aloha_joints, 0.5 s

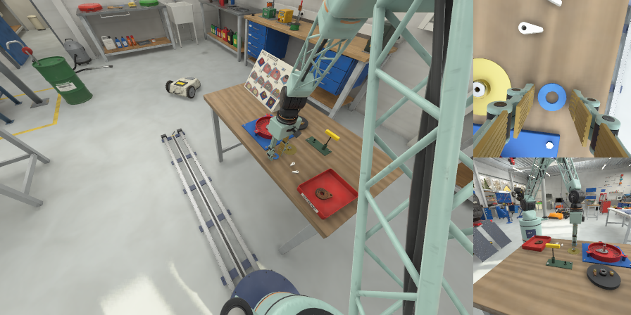R joints -32 41 112 0 27 -32, 631 382 25, 0 0 -100, -90 43 0, 56. Torso joints 153. Base. Camera 43 252 696, 52 34 -78, 55 -83 0
[-0.566, 0.715, 1.958, 0.003, 0.470, -0.567, 0.32, 0.153, 0.000, 0.000, 0.000]

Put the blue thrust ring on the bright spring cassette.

[-0.567, 0.716, 1.960, 0.001, 0.466, -0.564, 0.07, 0.153, 0.000, 0.000, 0.000]
